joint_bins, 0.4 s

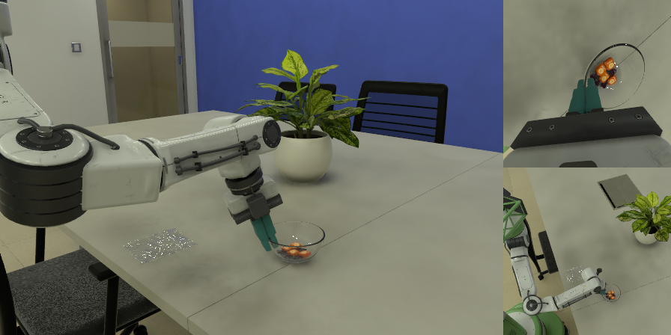R joints 143 72 -93 104 -119 75 -55, 368 -500 42, 10 -32 -94, 29 -90 34, 5. Torso joints 334. Camera -374 -488 401, 96 3 -27, 2 -100 -1

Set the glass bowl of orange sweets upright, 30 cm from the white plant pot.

126 134 134 131 135 134 131 16 128
